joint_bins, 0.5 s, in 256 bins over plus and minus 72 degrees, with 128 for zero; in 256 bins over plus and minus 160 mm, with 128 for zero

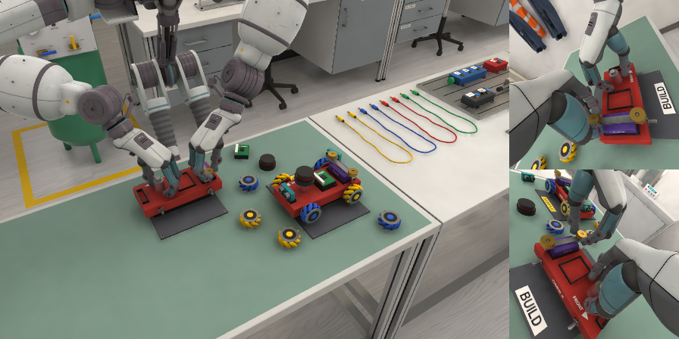R joints 84 79 -78 129 56 -45 29, 564 -279 76, 0 0 -100, 86 51 0, 37, tips 21 30 153, 33 87 155, 8 87 154. L joints 146 5 -143 111 7 -9 116, 605 -156 103, 2 -4 -100, -40 91 -4, 16, tips 22 -39 153, 34 -75 154, 9 -75 154. Torso joints 452. Base. Camera 1368 -455 780, -67 38 -64, 50 86 -1

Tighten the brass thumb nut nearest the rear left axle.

128 128 128 128 128 128 128 98 128 128 128 128 128 128 128 128 128 113 137 144 106 92 186 102 0 128 126 127 128 130 127 128 130 128 128 128 128 128
